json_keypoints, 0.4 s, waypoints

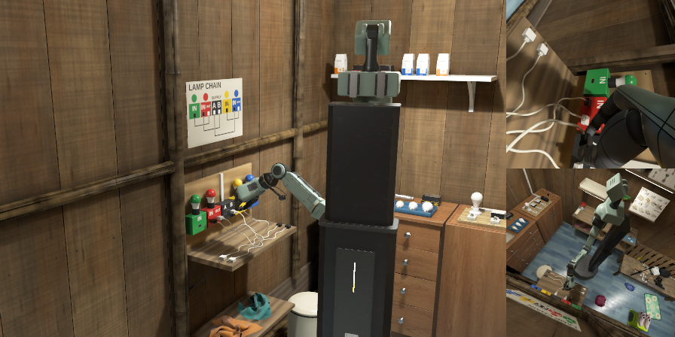R 242 564 167, 47 48 -74, -71 70 0, 8, tips 20 37 149, 21 74 150, 8 54 76, -13 52 68. Base. Camera -1783 -185 843, 92 32 -22, 32 -95 0
{"arm": {"points": [185.3, 505.9, 255.6, 252.0, 553.9, 167.1, 232.0, 573.6, 167.1], "thumb": [19.7, 36.8, 148.5], "index": [20.9, 74.1, 150.1], "middle": [8.3, 53.7, 76.0], "ring": [-13.4, 51.9, 67.7]}, "base": [0.0, 0.0, 0.000]}

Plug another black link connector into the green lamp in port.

{"arm": {"points": [70.5, 548.7, 258.8, 105.2, 621.7, 169.5, 86.3, 628.2, 169.7], "thumb": [21.7, 51.9, 144.4], "index": [22.9, 59.8, 145.8], "middle": [8.2, 53.2, 76.6], "ring": [-13.4, 51.5, 67.7]}}
